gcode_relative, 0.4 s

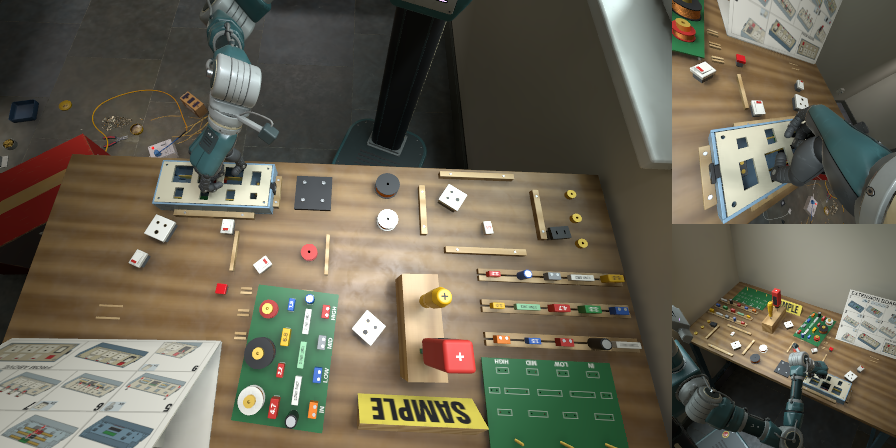R 583 -232 61, 2 0 -100, 93 -38 2, 15, tips 17 26 107, 17 67 108, 7 43 74, -10 40 66, -21 39 59. Base. Camera 776 104 667, -30 -12 -95, -39 92 1

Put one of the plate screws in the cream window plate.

G91 G1 X-40.7 Y80.0 Z-4.0 A0.1 B-1.5 C34.9 S9.5
M100 (thumb) -0.1 3.2 -0.9
M100 (index) -0.3 -3.6 0.0
